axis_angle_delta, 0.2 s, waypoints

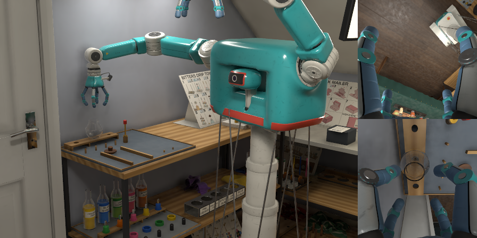R 402 -656 1056, 0 0 -100, 54 84 0, 65, tips 0 -39 123, 39 0 123, 0 39 123, -39 0 123. L 502 241 1467, 0 0 -100, 1 -100 0, 126, tips 0 73 123, 73 0 123, 0 -73 123, -73 0 123. Base. Camera 1293 1269 1493, -56 -80 -24, -82 57 0

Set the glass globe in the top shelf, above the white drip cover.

right position: 0.6 -0.8 -3.4; rotation: -0.01 0.12 -0.99 0.5; thumb: 0.0 0.0 0.0; index: 0.0 0.0 0.0; middle: 0.0 0.0 0.0; ring: 0.0 0.0 0.0
left position: 0.2 0.0 -0.1; middle: 0.0 0.0 0.0
base: 0.0 0.0 0.0
